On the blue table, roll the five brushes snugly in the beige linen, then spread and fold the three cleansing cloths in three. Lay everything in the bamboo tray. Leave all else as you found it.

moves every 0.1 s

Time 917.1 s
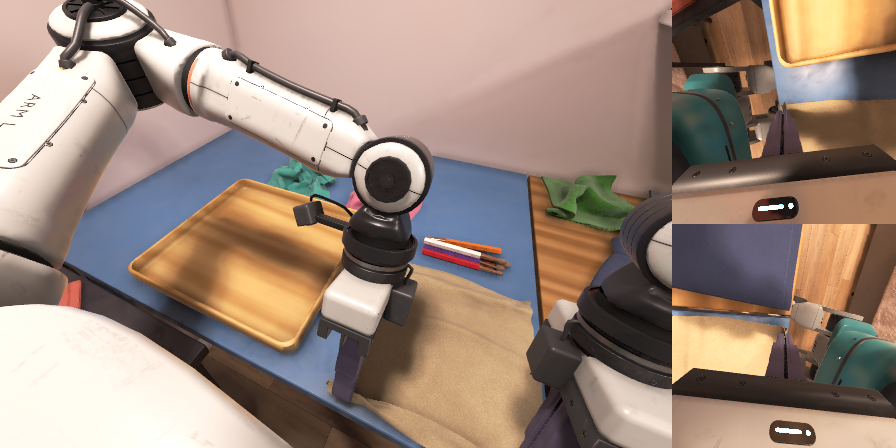C542 R547597257484593466461463416002e615527232 L503597278485593466539537584002e446518330 E532542

R498507496 L498507496
R499503499 L499504498
R500501500
hold
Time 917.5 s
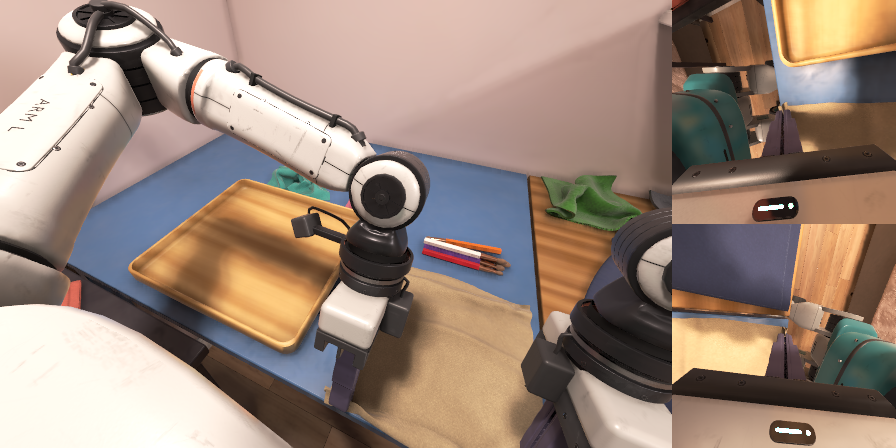C542 R547599256484593466461463416002e616528232 L502599276484593466539537584002e447519330 E532542

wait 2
R500500500501500500490 L500500500501500500490
R500501500503500499510 L500500500503500499510
R500501500505500498507 L501500501505500497506
R500501500506500497511 L501501501506500497511
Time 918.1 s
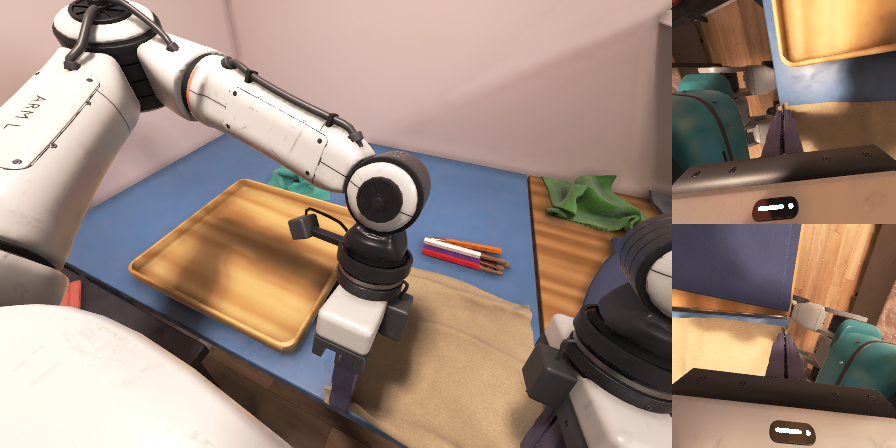C542 R547599256486594470460467414002e616528231 L503599277486594470540533586011e447517330 E532542

R500501501507500496500 L500501500507500497500e503488496
R501501501508500496507 L500501500508500496507
R501501501508500497500 L500501501508500496500
R500501501507500497500 L500502501507500497500
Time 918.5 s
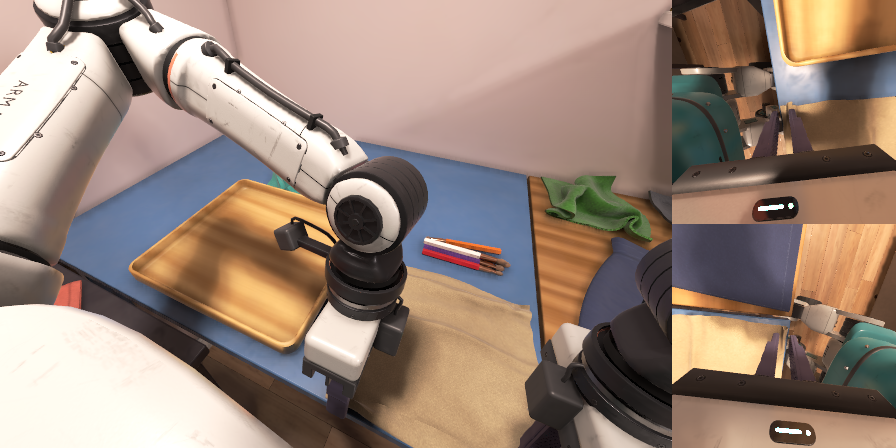C542 R547600256491598482459480411019e617525229 L503600277492598481541520589019e448513329 E532542

R500500500505500497500 L500501501505500498500
R500500500504500498500 L500501500503500498500
L501501500502500499500
L500500500
